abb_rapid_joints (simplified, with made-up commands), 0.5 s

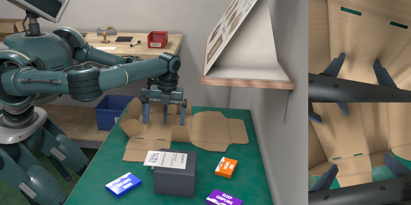R joints 98 25 -96 77 -79 91 -39, 523 -114 80, -6 1 -100, 100 1 -6, 110. L joints 66 20 -64 93 74 -92 -24, 470 11 17, 1 -28 -96, 100 2 0, 70. Torso joints 272. Base. Camera 630 -1094 568, -13 91 -39, 99 14 -1
T_ROB_R: MoveAbsJ [98.2,24.6,-95.8,76.8,-78.8,91.3,-38.9], v10, fine, tool0;
T_ROB_R: g_MoveTo 110.0;
T_ROB_L: MoveAbsJ [66.2,20.3,-63.9,92.6,74.3,-92.4,-24.1], v10, fine, tool0;
T_ROB_L: g_MoveTo 69.5;
Set_torso [272.1];
Set_base [0.0,0.0,0.0];

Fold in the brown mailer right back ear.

T_ROB_R: MoveAbsJ [98.8,25.1,-94.7,77.9,-73.8,96.7,-37.6], v80, fine, tool0;
T_ROB_L: MoveAbsJ [65.0,20.3,-65.0,92.1,72.9,-91.3,-24.3], v20, fine, tool0;
T_ROB_L: g_MoveTo 69.6;
Set_torso [271.2];
Set_base [0.1,0.1,0.0];
